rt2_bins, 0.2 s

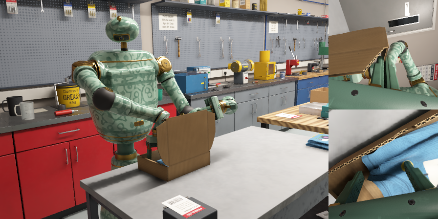R 366 -53 32, 1 -10 -99, 26 96 -10, 78. L 477 117 253, 0 -100 0, -40 0 92, 2. Base. Camera 1384 -855 525, -75 63 -19, 65 76 -4

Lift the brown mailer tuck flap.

0 128 128 128 128 128 128 74 129 128 125 127 104 129 255 128 128 128
